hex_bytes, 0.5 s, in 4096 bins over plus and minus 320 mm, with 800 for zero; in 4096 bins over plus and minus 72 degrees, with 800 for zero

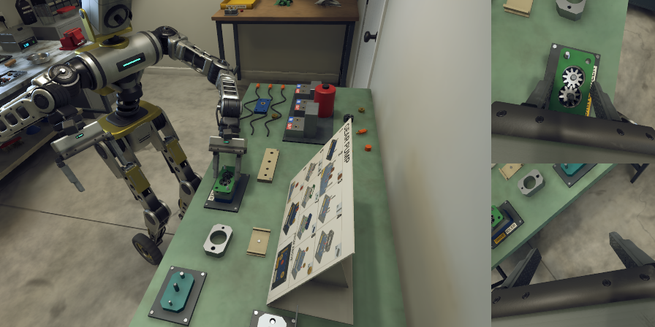R -396 494 570, 36 88 -30, -65 0 -76, 110. L -100 638 700, -13 83 -54, -97 0 23, 58. Base. Camera 1558, -4 65 76, 100 6 0

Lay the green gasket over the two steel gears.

8008008008008008000007DE80083480080080087E800800800
